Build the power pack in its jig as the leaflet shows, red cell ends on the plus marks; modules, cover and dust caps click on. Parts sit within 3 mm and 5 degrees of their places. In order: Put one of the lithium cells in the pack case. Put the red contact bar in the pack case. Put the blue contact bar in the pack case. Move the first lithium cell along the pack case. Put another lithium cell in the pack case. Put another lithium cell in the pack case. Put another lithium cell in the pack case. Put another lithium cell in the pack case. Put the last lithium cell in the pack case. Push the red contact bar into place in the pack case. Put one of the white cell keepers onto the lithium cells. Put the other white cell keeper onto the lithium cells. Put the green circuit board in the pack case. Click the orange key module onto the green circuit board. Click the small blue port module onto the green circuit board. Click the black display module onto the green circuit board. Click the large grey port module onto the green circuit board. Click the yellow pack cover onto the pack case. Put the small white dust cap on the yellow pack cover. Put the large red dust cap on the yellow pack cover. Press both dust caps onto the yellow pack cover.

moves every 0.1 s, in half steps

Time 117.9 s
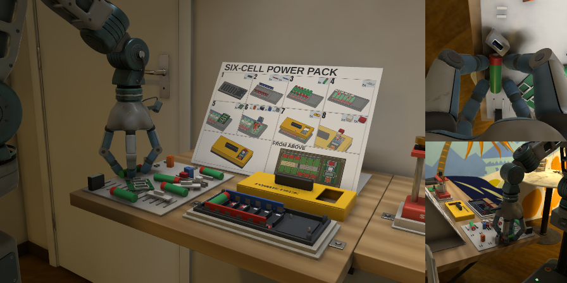C514 R453567457500600500523500403035t500473658i529500658m500527658r472500658e417461410

Rt500506500i493500500m500495500r505500500
Rt500506500i493500499m500495500r505500500
Rt500501500i493500499m500498500r505500500
Rt500503499i494500498m500496499r503500499
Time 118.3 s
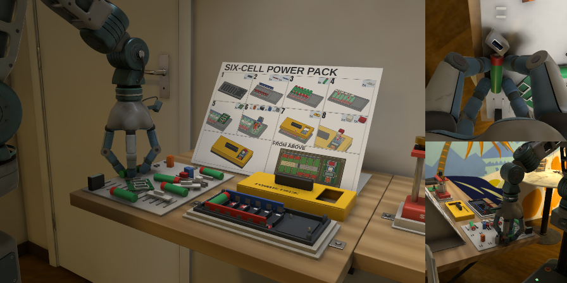C514 R453567457500600500523500403028t500478658i526500659m500525658r476500658e417461410

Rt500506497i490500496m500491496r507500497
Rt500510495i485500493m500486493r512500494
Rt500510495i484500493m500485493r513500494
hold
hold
